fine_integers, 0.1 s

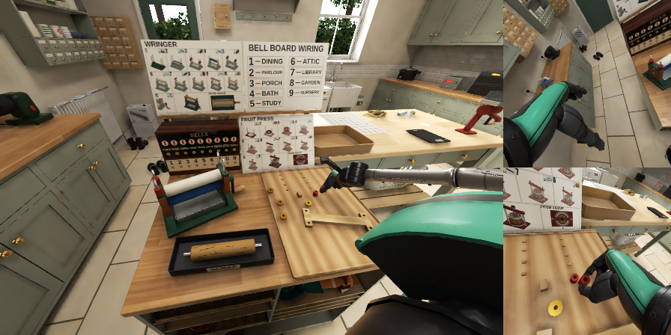R 395 -579 77, 28 15 -95, 48 -88 0, 6, tips 15 31 124, 16 60 126, 6 44 65, -10 41 57, -22 41 52. L 419 338 505, 0 0 -100, -100 0 0, 96, tips 15 12 123, 21 -106 124, 4 -106 125, -13 -107 122, -28 -104 102. Base. Head -29 35. Camera 89 -43 574, 70 -40 -59, -49 -87 1
39539,-57890,7733,-29284,-7512,-4843,628,1522,3074,12425,1550,5975,12574,623,4428,6464,-979,4089,5720,-2170,4086,5162,41871,33789,50539,22196,-22206,-14,9600,1504,1198,12309,2110,-10565,12424,398,-10618,12530,-1255,-10691,12154,-2815,-10437,10222,0,0,0,-5121,6092

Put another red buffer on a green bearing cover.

42179,-54520,9903,-28602,-9232,-4731,0,1622,4575,11959,1775,4446,12051,621,4524,6247,-984,4175,5665,-2139,4095,5124,41940,33789,50522,22193,-22205,-18,9600,1504,1197,12309,2110,-10563,12424,399,-10617,12530,-1255,-10691,12153,-2815,-10437,10222,11,-6,0,-5116,6092
